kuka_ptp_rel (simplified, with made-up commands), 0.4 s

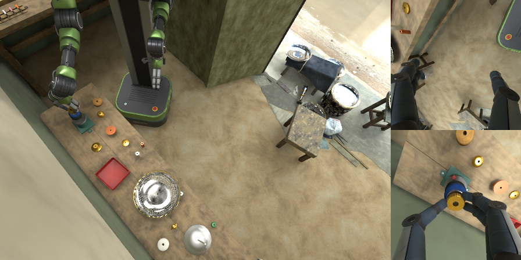R joints -15 27 63 -39 -98 -81, 614 -144 180, 0 1 -100, -5 100 1, 25, tips 0 -23 145, 12 19 146, -12 19 146. L joints 6 -26 120 0 -109 0, 329 246 157, 43 4 -90, -90 -9 -43, 126, tips 0 75 145, 12 -74 147, -12 -74 147. Torso joints 813. Base. Camera 1081 479 1226, -41 2 -91, -14 99 9

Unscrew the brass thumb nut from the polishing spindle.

R: PTP_REL {A1 2.55, A2 -8.48, A3 12.65, A4 12.62, A5 24.46, A6 -42.89}
R: GRIP(10.3)
R: SET_thumb({thumb_x 0.0, thumb_y -1.1, thumb_z -0.4})
R: SET_index({index_x 0.0, index_y 1.4, index_z -0.1})
R: SET_middle({middle_x 0.0, middle_y -0.3, middle_z 0.2})
